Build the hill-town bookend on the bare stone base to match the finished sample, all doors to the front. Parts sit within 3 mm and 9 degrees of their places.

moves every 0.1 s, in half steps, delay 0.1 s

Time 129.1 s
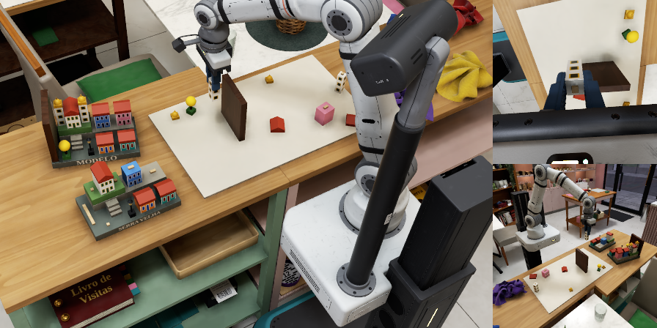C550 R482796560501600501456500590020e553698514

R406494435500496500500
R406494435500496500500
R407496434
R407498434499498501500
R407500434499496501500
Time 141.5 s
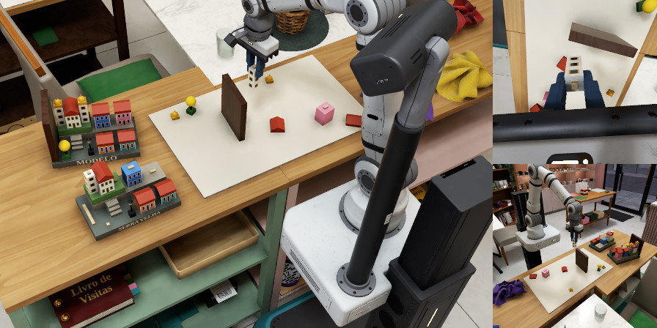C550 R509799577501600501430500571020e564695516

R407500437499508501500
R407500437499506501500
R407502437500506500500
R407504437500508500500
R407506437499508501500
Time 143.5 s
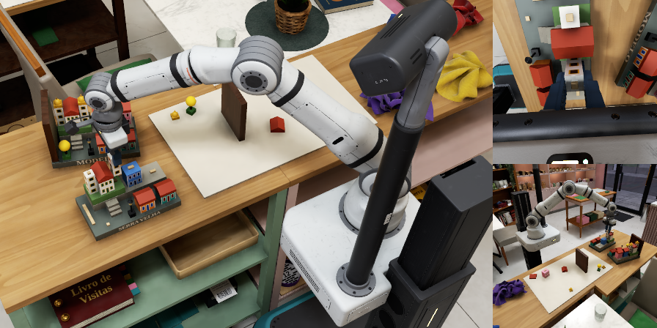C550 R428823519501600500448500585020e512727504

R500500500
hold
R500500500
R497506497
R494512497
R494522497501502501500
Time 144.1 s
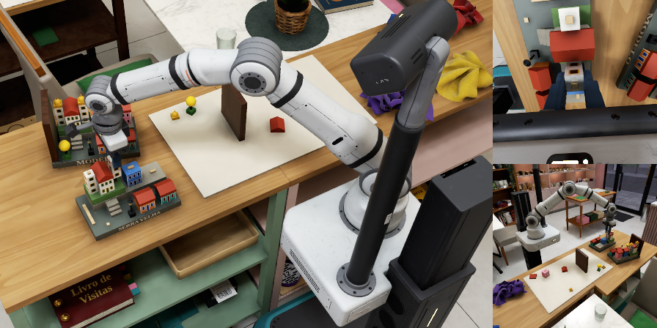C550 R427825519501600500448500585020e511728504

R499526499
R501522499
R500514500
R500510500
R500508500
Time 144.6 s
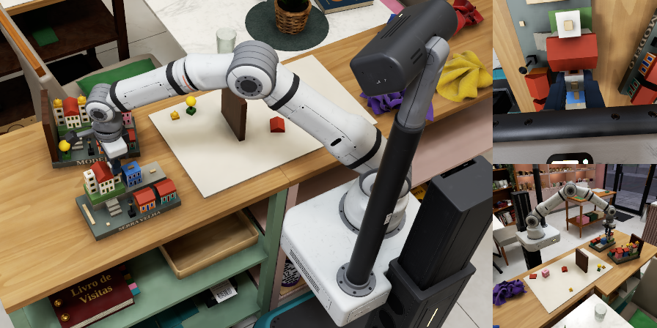C550 R427830519500600501449499586020e509729504

R500506500
hold
hold
R500502500500500500517
hold
R500500500
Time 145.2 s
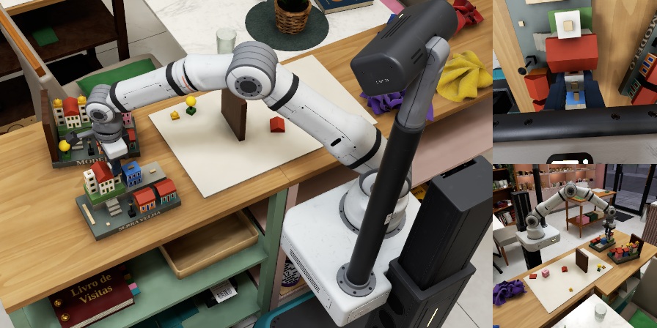C550 R427830519500600501449499586027e509730504

R500494500
R503474503
R508456509
R522440526
R539432543500502500500
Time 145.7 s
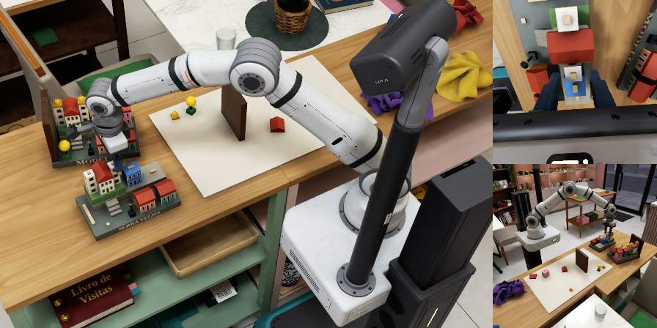C550 R429822521500600501449499586037e513725505

R554438561500506500500
R564452571499506499500
R568466579499506499500
R571474581500506500500
R571480581500506500500
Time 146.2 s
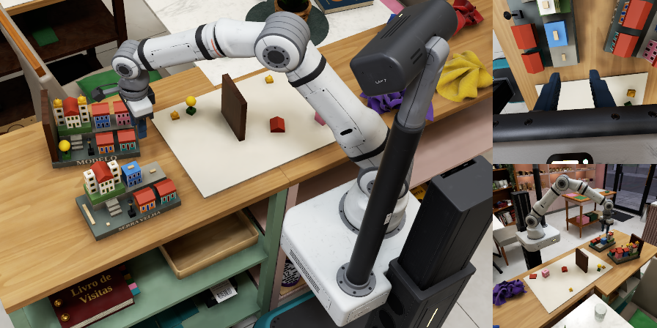C550 R446810540500600500453500588037e526714512

R571486581500506500500
R571492581501506499500
R573494583501506499500
R573494583
R573498583500506500500
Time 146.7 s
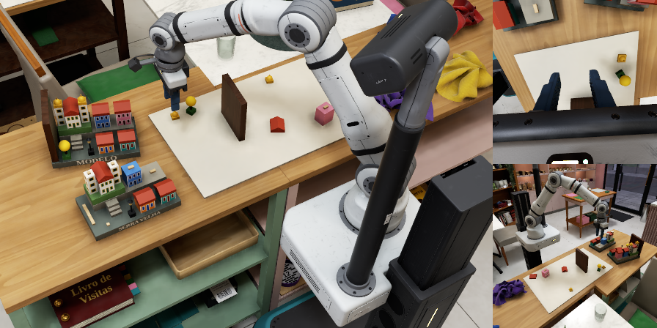C550 R465808562500600500457500591037e538708520

R573502583500506500500
R573504583501506499500
R573504583501506499500
R571506581501506499500
R571508581500506500500
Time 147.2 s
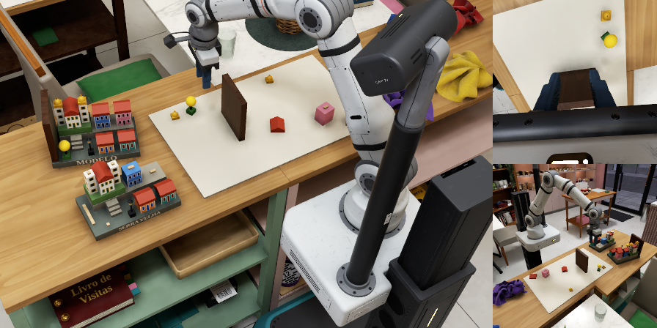C550 R484809584500600500463500593037e546707529

R573512583500506500500
R573514583501506499500
R571518581501506499500
R570520580500506500500
R570524580500506500500
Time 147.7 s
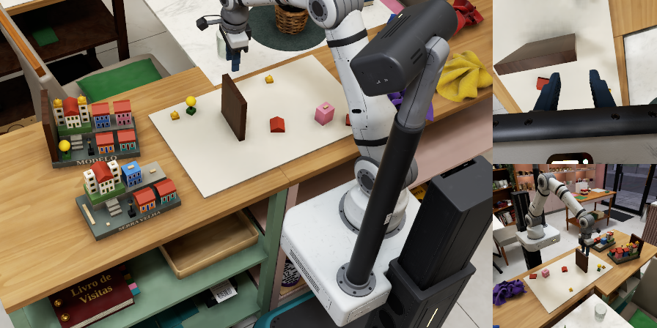C550 R503813606500600500468500595037e552710540

R568532579501506499500
R567538577501506499500
R564546574
R561556571500504500500
R556570563500506500500
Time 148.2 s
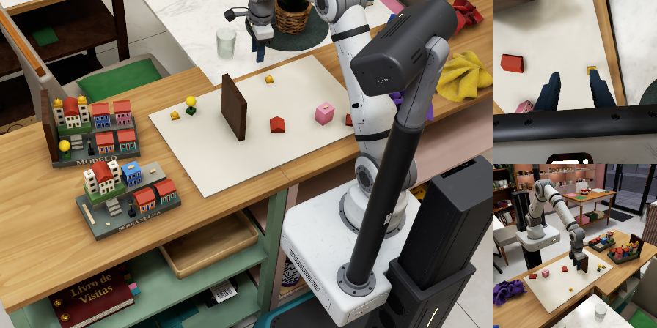C550 R521824627500600500472500596037e557718555

R547578554
R534582537503502500500
R521578524503502500500
R510560510
R504540504
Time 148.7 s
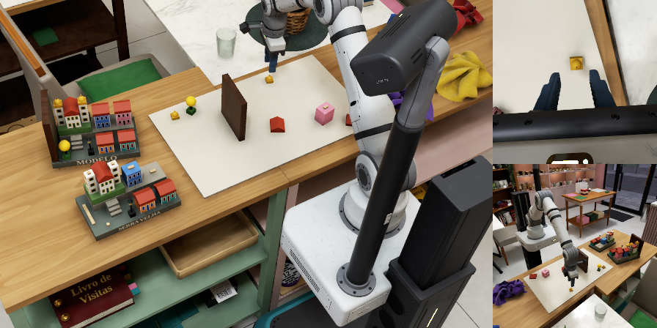C550 R529844636500600500475500597037e558730566

R501520501
R500506500
hold
hold
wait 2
R500512500
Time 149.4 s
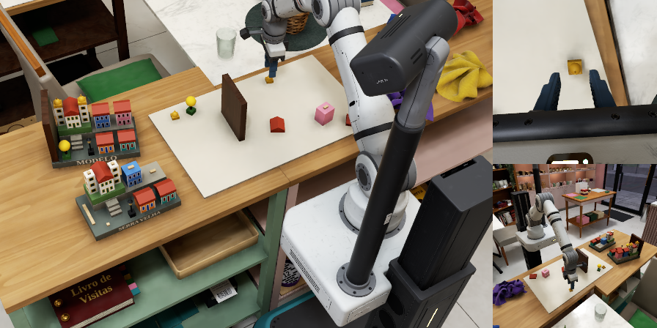C550 R529847636500600501475499597037e557731567

R501524501
R501536501
R501538501
R501532499
R500522500
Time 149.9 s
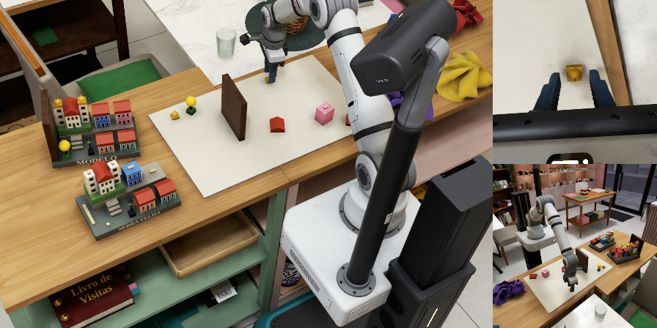C550 R530855636500600501475500597037e556736570

R500512500
hold
hold
hold
R500498500499500499462
hold
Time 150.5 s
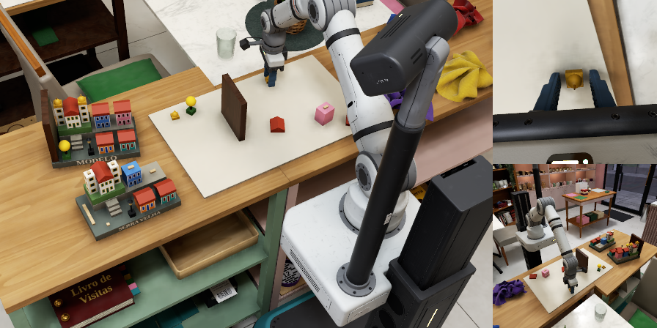C550 R530857636500600501475499597037e556737571

R500500500500500500500
hold
hold
hold
R500488497
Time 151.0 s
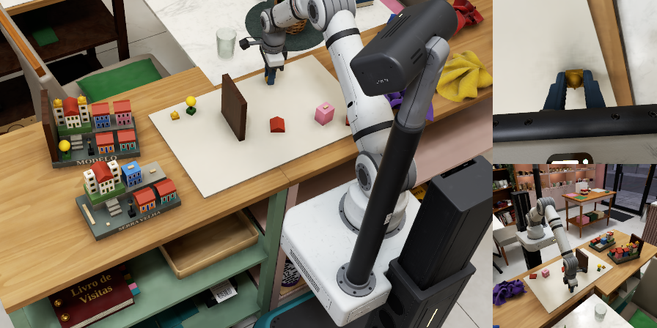C550 R529857636500600500475500597021e556737571

R499466496
R493438493
R487414487
R478404474500498500500
R465404461
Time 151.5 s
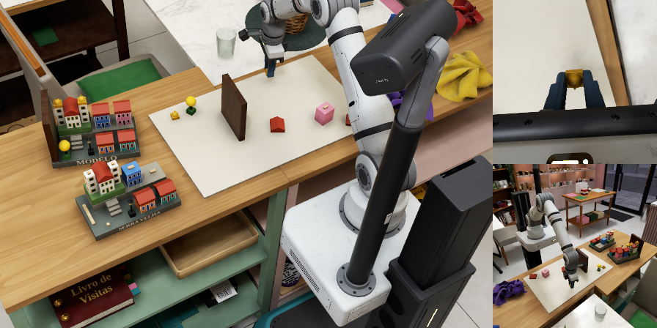C550 R528843634500600501475499597021e557727563

R454412450499496499500
R445422441499496499500
R440434433499494501500
R436442429499494501500
R432452424
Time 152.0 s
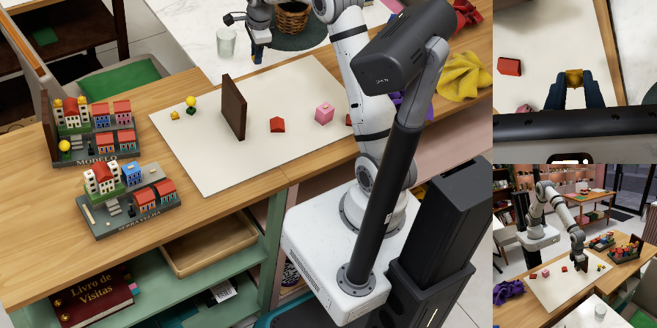C550 R514822619500600501471499596021e554714548

R427460423499496499500
R426468421500494500500
R426472421499494501500
R427476420499494501500
R426480419500494500500
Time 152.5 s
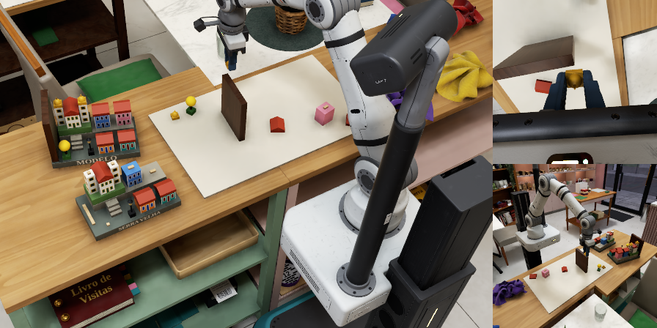C550 R494812598500600500466500594021e548709535

R425486417500494500500
R423488419499494501500
R423490419499496501500
R425492417500496500500
R425494417500494500500
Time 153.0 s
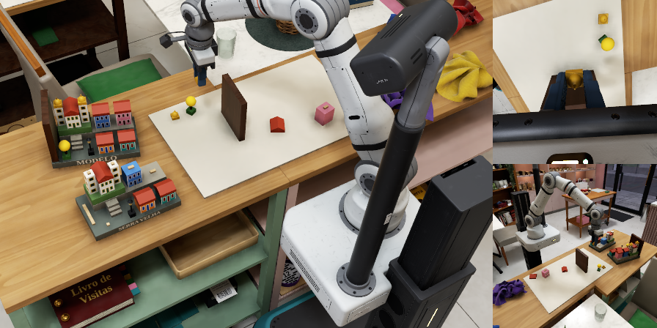C550 R474809576500600501462500592021e540708525

R423496419499494501500
R423498419499494501500
R423500416500494500500
R423500416500494500500
R425500417499494501500
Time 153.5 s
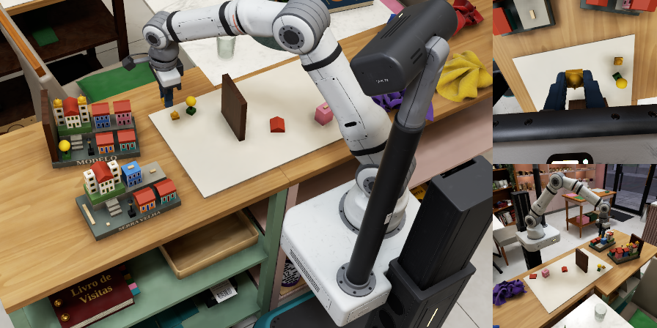C550 R453808554501600501457499590021e529713517

R423502419499494501500
R425504417
R425508417500496500500
R423510419500494500500
R423514419499494501500
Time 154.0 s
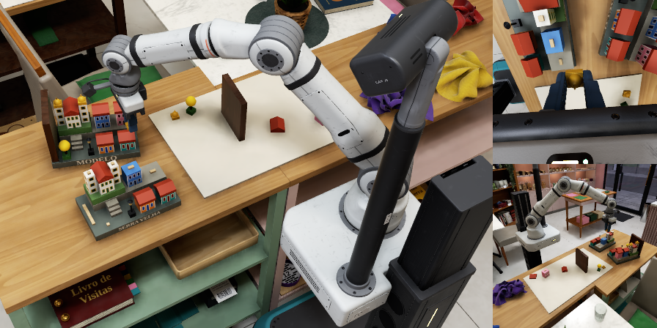C550 R433809532501600501453500588021e517722508

R423520419499494501500
R432528424499494501500
R440538433500496500500
R457540453
R475538474499498501500
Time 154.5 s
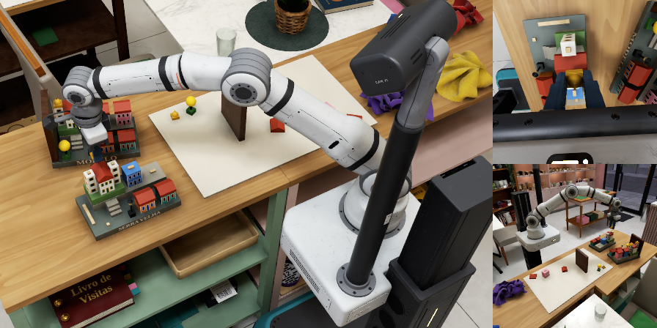C550 R415817512501600500449500586021e503737501

R490526490
hold
hold
hold
hold
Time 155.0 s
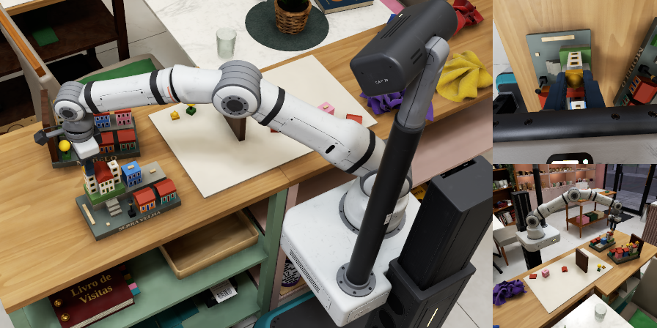C550 R413821510500600500448500585021e502739500

R500506500
R500512500501500499500
R500514500
R501510499
R501508499
R500508500
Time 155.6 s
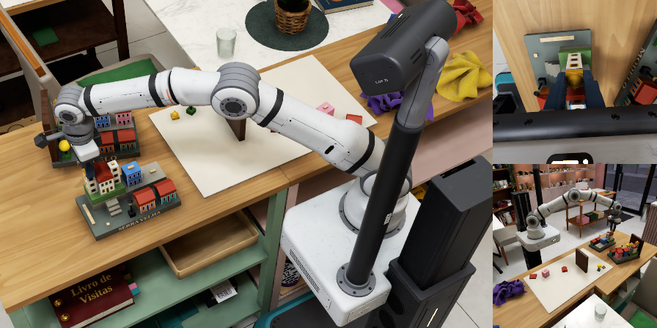C550 R413824510501600500448500585021e502740500

hold
hold
R501502501500500500517
R501500501
hold
R500494500
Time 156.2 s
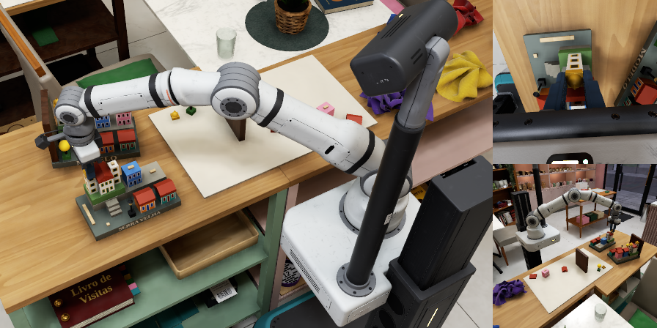C550 R413824510501600500448500585029e502741500

R500476500
R500456500
R504444507
R511442517
R524456541500502500500
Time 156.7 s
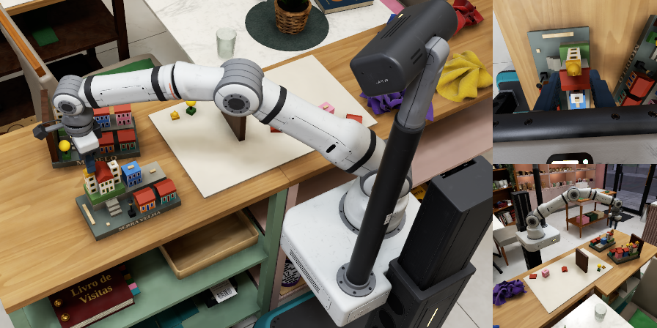C550 R414813512501600500448500585038e504736501

R537478564500504500500
R544500583500506500500
R549514590500506500500
R551524590500506500500
R551530590500504500500
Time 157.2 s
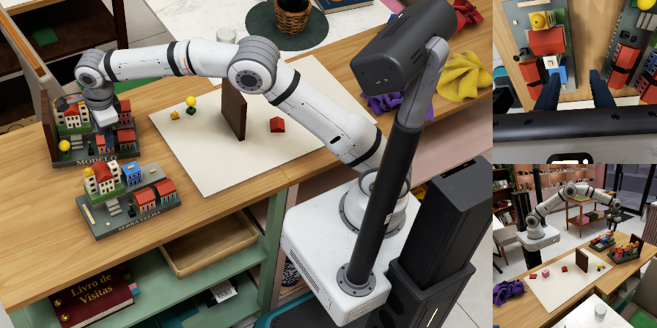C550 R425814533500600500452500588038e512728511

R550534588500504500500
R549536587500506500500
R549538587500506500500
R549540587501506499500
R549542587501506499500
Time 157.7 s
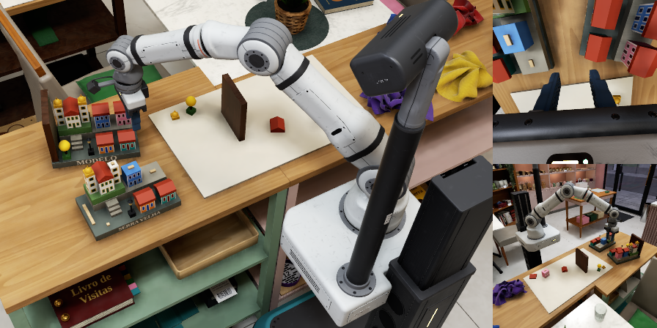C550 R438824556501600500456500590038e516727522

R547542585
R547542585501504501500
R547544585501506501500
R549546584500506500500
R546548581500504500500
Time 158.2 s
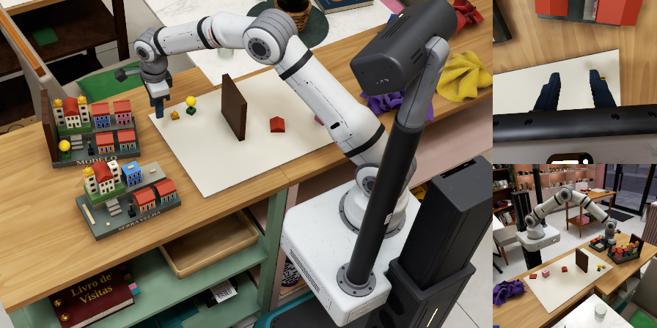C550 R451836579500600500460500592038e520731535

R540546573500504500500
R533544560
R522538540501502499500
R512530521503502500500
R506516509
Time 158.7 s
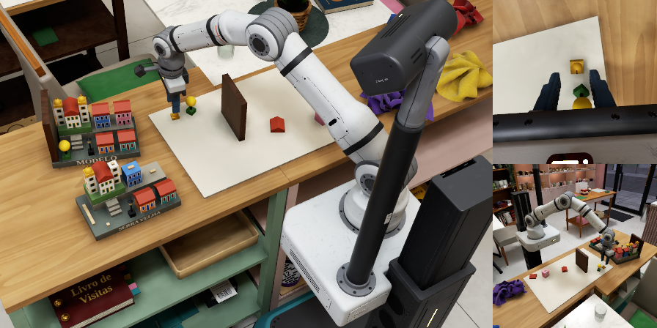C550 R459847593500600500463500593038e521738544

hold
R500498500500500500500
hold
R500502500
R500512500
R500524500
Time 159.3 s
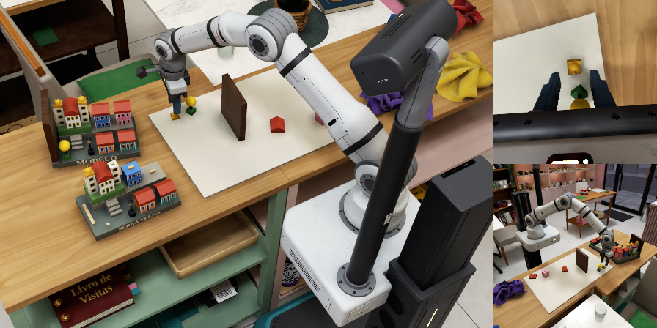C550 R459848593500600500463500593038e520739545

R500534500
R500538500
R501532499
R501522499
R500512500
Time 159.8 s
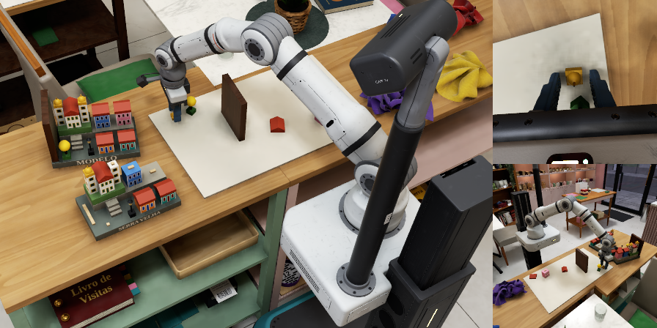C550 R459857593500600500463500593038e518743546

hold
hold
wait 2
R501500499500502500462
hold
R500498500500500500500
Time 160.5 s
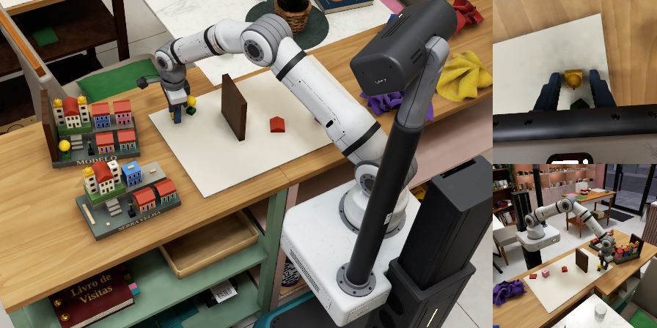C550 R459857593500600500464500593038e518744546

hold
hold
hold
R500496497
R497480494
